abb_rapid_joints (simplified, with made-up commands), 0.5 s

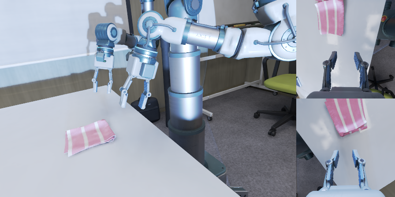R joints -9 16 -29 124 6 -90 -36, 314 -115 124, 28 12 -95, 91 -34 23, 40. L joints -17 18 -31 131 -1 -87 -55, 274 118 131, 34 -10 -94, -94 0 -34, 50. Torso joints 491. Base. Camera 435 599 334, -37 -86 -36, -90 43 -10
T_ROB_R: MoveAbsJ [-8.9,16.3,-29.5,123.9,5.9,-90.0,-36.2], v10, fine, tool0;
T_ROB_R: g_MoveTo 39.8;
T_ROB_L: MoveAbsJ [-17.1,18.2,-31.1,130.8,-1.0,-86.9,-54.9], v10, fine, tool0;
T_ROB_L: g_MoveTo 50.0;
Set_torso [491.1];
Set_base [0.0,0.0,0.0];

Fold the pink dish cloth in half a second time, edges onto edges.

T_ROB_R: MoveAbsJ [1.8,-1.0,-22.0,106.5,-2.8,-100.9,-16.7], v150, fine, tool0;
T_ROB_R: g_MoveTo 30.5;
Set_base [0.0,0.2,0.0];
